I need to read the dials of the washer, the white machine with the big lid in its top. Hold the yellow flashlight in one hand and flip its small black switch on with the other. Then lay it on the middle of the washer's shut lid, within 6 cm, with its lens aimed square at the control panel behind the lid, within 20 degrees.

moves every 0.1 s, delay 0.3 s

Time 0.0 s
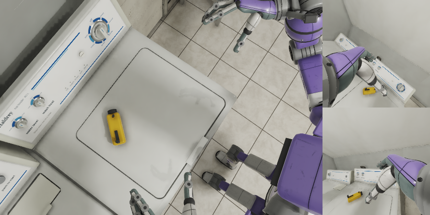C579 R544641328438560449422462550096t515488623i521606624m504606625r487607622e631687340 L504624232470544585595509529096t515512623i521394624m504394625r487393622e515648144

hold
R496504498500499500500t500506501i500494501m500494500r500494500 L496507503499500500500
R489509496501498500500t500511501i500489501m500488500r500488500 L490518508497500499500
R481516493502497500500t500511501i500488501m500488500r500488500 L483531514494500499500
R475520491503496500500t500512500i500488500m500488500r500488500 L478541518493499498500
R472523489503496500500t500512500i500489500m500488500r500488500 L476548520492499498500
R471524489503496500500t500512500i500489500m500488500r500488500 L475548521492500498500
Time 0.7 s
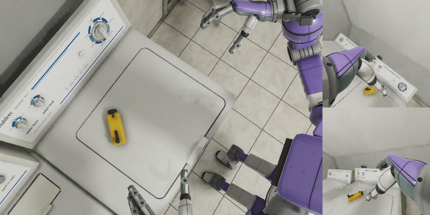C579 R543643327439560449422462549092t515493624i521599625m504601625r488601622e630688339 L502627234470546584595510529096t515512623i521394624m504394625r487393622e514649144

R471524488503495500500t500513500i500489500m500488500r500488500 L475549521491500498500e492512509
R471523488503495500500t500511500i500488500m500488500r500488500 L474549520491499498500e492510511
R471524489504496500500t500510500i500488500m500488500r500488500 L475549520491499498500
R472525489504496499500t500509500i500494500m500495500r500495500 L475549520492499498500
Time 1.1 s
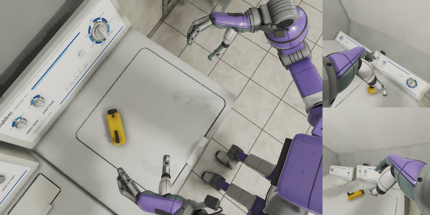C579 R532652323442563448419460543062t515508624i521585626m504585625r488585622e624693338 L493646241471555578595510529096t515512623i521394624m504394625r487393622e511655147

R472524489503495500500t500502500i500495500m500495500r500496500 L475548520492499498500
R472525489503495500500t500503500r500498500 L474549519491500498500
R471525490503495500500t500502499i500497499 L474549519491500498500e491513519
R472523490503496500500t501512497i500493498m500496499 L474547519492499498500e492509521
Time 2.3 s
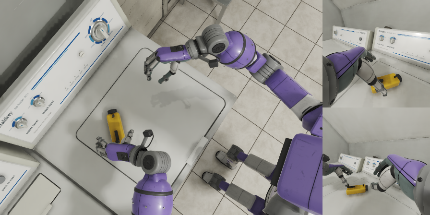C579 R498682310454571447412457519028t515526624i521568625m504569625r488570622e602703327 L461707264476583551596512526096t515512623i521394624m504394625r487393622e501671170

hold
hold
L500501501m500501500r500501500
L500509503t500494501i500506501m500506500r500506500
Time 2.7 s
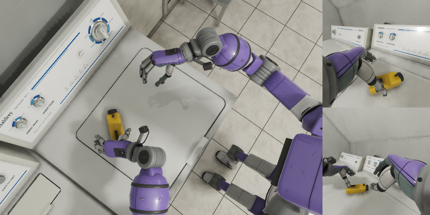C579 R495684309455571447412457517030t515524624i521569625m504570625r488570622e599703325 L459711266476584548596512526096t515512623i521394624m504394625r487393622e500673174

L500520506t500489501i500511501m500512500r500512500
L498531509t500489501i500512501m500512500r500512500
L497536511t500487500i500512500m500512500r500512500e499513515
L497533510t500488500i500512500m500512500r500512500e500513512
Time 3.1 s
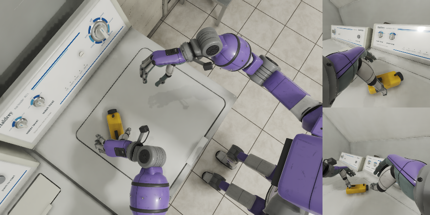C579 R495684309454571447412456517030t515524624i521569625m504570625r488570622e599703325 L459712266476584549596512526096t515511623i521396625m504395625r488395622e500673174

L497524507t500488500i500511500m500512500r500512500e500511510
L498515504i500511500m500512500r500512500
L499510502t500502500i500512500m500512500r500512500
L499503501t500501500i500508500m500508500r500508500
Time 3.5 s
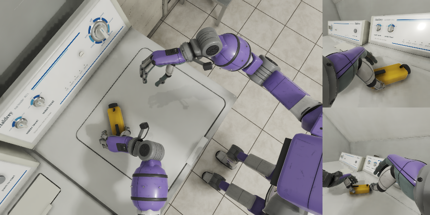C579 R495684309454571447412457517030t515524624i521569625m504570625r488570622e599704325 L458727271476584548596512526065t515494624i521414626m504413625r488413622e500679179

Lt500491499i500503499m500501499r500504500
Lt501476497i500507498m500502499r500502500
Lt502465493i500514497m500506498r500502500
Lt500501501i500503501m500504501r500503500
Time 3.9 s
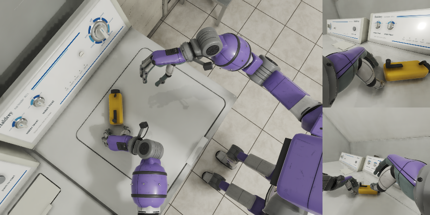C579 R495684309454571447412456517030t515524624i521569625m504570625r488570622e599704325 L457730271476584549596512526050t515491624i521426626m504426625r488426622e500681181

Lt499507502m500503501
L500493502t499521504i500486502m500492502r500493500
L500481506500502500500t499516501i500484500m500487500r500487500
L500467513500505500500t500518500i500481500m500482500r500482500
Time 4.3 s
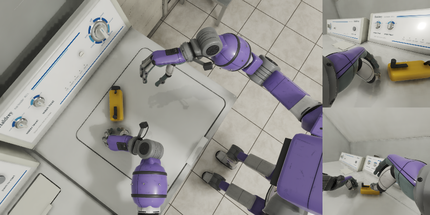C579 R495684309454571447412457517030t515524624i521569625m504570625r488570622e599704325 L457730271476584549596512526022t516469622i521434624m504429625r488428622e500681181

L500458521500508500500t500519500i500481500m500482500r500482500e498479509
L500460528500510500500t500519500i500482500m500482500r500484500e499479514
L500471532500510500500t500518498i500483498m500482499r500486500e500485519
L501484531500508500500m500488499r500491500
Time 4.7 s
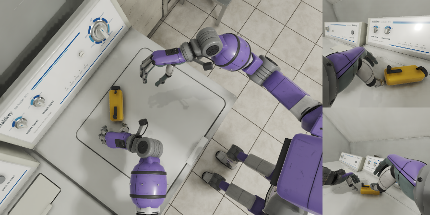C579 R495684309454571447412457517030t515524624i521569625m504570625r488570622e599704325 L457721275478584550597512522062t515491625i521414626m504415626r488414622e500678181

L501495525500506500500r500492500
R500500500 L500499515m500498500
L500500506500502501500t500501500
hold
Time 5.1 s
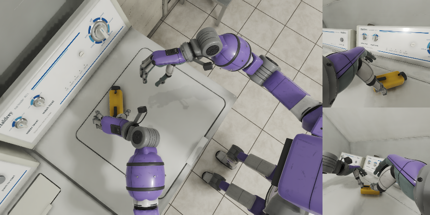C579 R495684309455571447412457517030t515524624i521569625m504570625r488570622e599703325 L458711287485584552599512509096t515511623i521395624m504395625r487397622e500672189

L500500499500500500500
hold
L499500500
hold
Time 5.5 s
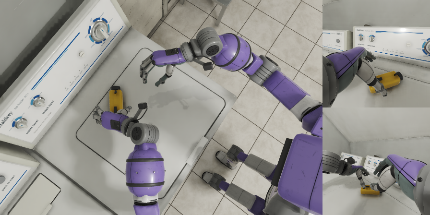C579 R495684309454571447412457517030t515524624i521569625m504570625r488570622e599703325 L458711290486584552599513507096t515513623i521394624m504394625r487393622e500672192

L500500500
L500505501t500495501i500510501m500506500r500506500
L499515504t500489501i500516501m500512500r500511500
L498527508t500489501i500515501m500513500r500511500
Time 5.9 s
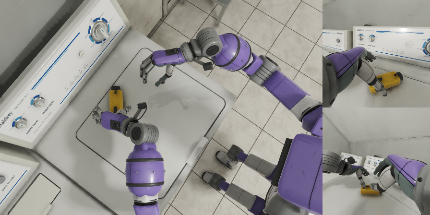C579 R495684309454571447412457517030t515524624i521569625m504570625r488570622e599703325 L457711290486584552599512507096t515512623i521394624m504394625r487393622e500672192

L497536511t500487500i500513500m500512500r500510499e502516514
L497537511t500488500i500513500m500512500r500511500e503516514
L498529509t500487500i500513500m500512500r500511500e503514512
L498520506t500487500i500512500m500512500r500512500e503510509
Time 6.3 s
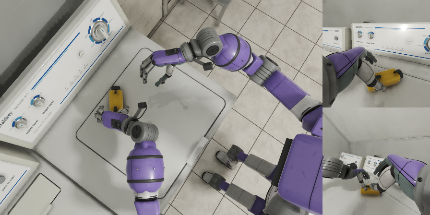C579 R495684309454571447412457517030t515524624i521569625m504570625r488570622e599703325 L457718292486584552599512507079t515502624i521410625m504406625r488404622e500675194

L499513504t500489500i500505500m500512500r500512500
L500506502t500499500i500500501m500508500r500510500
Lt500491499i500506499m500499499
Lt501479497i499514498m500501499
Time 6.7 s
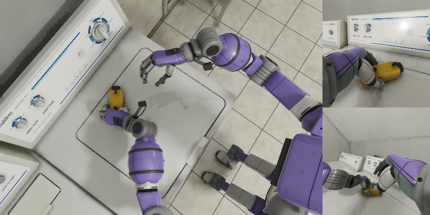C579 R495684309454571447412456517030t515524624i521569625m504570625r488570622e599704325 L456729296486584552599512507051t515488624i521424625m504420625r488418622e501681199

Lt502469493i499519495m500504498r500505499
Li499518496
Rt504502500i500505501m500501501 Lt502468492i500522495m500509498
Rt528515498i501523500m500512503r500505501 L499501500
Rt547535485i503549491m500543502r498524502 Lm500508499
